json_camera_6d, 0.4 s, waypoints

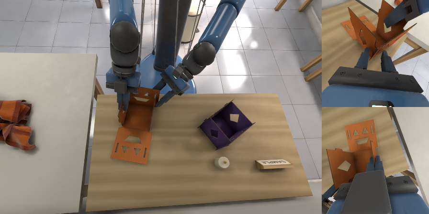R -126 -5 575, -15 78 60, -98 -18 -1, 6. L -19 -29 622, -71 64 30, -58 -77 27, 36. Base. Camera 620, 8 -38 -92
{"right": {"position": [-0.126, -0.005, 0.575], "rotation": [-0.099, 0.595, -0.798, -0.983, -0.181, -0.013], "gripper": 0.006}, "left": {"position": [-0.019, -0.029, 0.622], "rotation": [-0.404, -0.018, -0.915, -0.581, -0.767, 0.272], "gripper": 0.036}, "base": [0.000, 0.000, 0.000]}

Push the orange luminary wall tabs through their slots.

{"right": {"position": [-0.126, -0.005, 0.576], "rotation": [-0.107, 0.593, -0.798, -0.985, -0.173, 0.003], "gripper": 0.000}, "left": {"position": [-0.021, -0.028, 0.623], "rotation": [-0.402, -0.021, -0.915, -0.577, -0.771, 0.271], "gripper": 0.036}, "base": [0.000, 0.000, 0.000]}
